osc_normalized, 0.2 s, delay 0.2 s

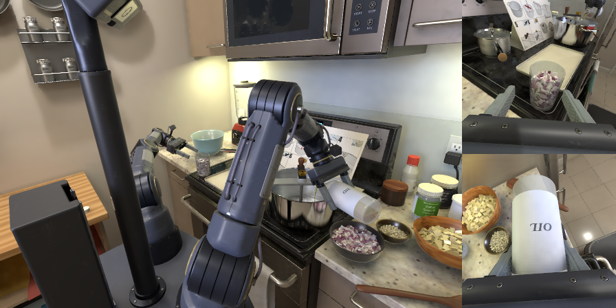R 507 -223 163, -3 -59 -80, -94 29 -17, 70. L 481 580 109, 43 -82 -37, -89 -46 0, 80. Base. Camera -145 -499 585, 59 71 -37, 75 -65 -5

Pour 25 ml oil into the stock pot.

[0.000, 0.000, 0.000, 0.000, 0.000, 0.000, -0.10, 0.000, 0.000, 0.000, 0.000, 0.000, 0.000, -0.45, 0.000, 0.000, 0.000]
